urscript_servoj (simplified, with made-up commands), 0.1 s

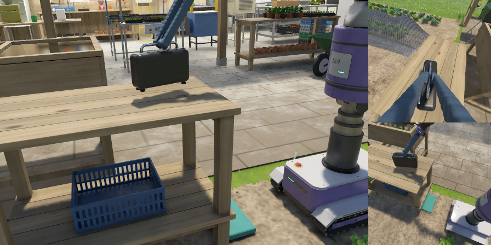R joints 16 41 94 60 23 95, 987 -126 983, 58 18 -79, 30 -95 0, 11. Torso joints 164. Camera 1306 1129 1160, -29 -88 -39, -95 32 -3
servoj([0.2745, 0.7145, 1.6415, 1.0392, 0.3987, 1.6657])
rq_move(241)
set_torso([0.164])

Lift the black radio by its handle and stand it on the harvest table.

servoj([0.2738, 0.7152, 1.6498, 1.0669, 0.3898, 1.6351])
rq_move(255)
